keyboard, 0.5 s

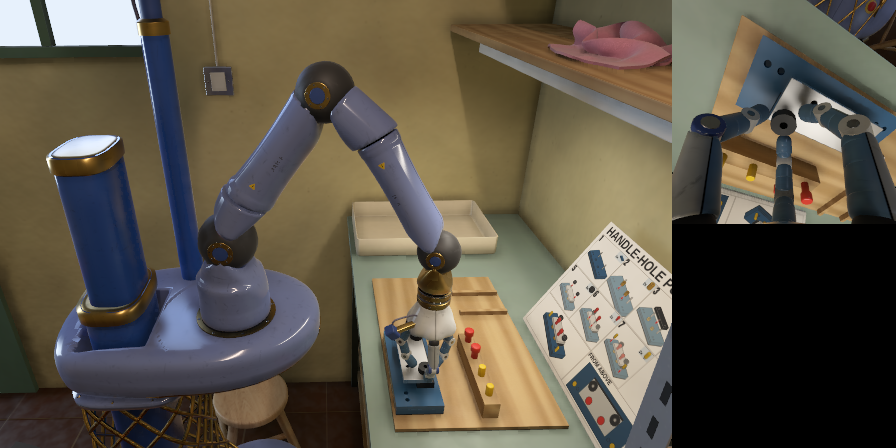R 170 669 719, -1 100 -1, 0 1 100, 36, tips 0 -26 147, 22 13 147, -22 13 147. Base. Camera 744, 0 45 89, 100 1 0

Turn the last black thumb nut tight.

> a1 r1 w1 i1 q57 j1 x11 thumb 0 6 -1 index -5 -3 0 middle 5 -3 0
